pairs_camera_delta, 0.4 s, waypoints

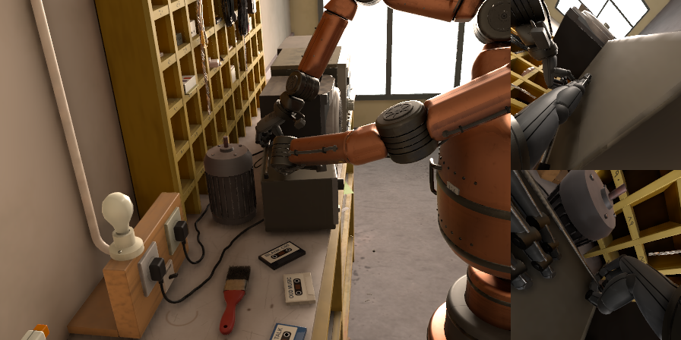R 40 -66 1524, 10 78 62, -99 5 10, 0, tips 15 34 89, 16 41 90, 6 37 57, -8 34 52. L 92 29 1402, 7 74 67, 5 67 -74, 27, tips 47 -87 62, 23 -122 80, 4 -131 83, -15 -123 80. Camera 1558, -9 -90 -42

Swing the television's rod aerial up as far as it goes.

R: position x=-4 y=-13 z=-5 rotation rx=+0.0 ry=+0.0 rz=+0.1 thumb thumb_x=+3 thumb_y=+18 thumb_z=-11 index index_x=+4 index_y=-15 index_z=-11 middle middle_x=+0 middle_y=+0 middle_z=-4 ring ring_x=+0 ring_y=+0 ring_z=-3 | L: position x=+1 y=+10 z=+3 rotation rx=-1.2 ry=+0.0 rz=+0.0 grip=-3 thumb thumb_x=+0 thumb_y=+0 thumb_z=+0 index index_x=+0 index_y=+2 index_z=+2 middle middle_x=+1 middle_y=+3 middle_z=+3 ring ring_x=+0 ring_y=+1 ring_z=+1
